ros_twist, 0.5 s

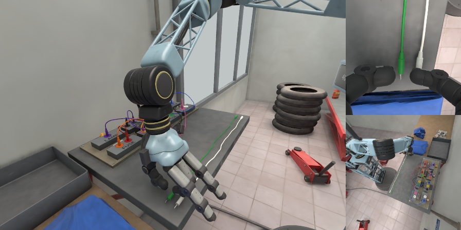R 566 241 27, -13 3 -99, -97 20 14, 18, tips 0 -23 158, 30 125 157, 0 19 160, -30 125 157. Base. Camera 416 526 378, 39 -84 -39, -91 -40 -5

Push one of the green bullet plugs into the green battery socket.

twist: {linear: {x: -0.003, y: -0.012, z: -0.035}, angular: {x: 0.00, y: 0.00, z: -0.02}}
gripper: {position: 0.003}
thumb: {thumb_x: 0.000, thumb_y: 0.009, thumb_z: 0.001}
index: {index_x: 0.000, index_y: 0.000, index_z: 0.000}
middle: {middle_x: 0.000, middle_y: -0.015, middle_z: 0.000}
ring: {ring_x: 0.000, ring_y: 0.000, ring_z: 0.000}
cmd_vel: {linear: {x: 0.000, y: 0.000}, angular: {z: 0.000}}
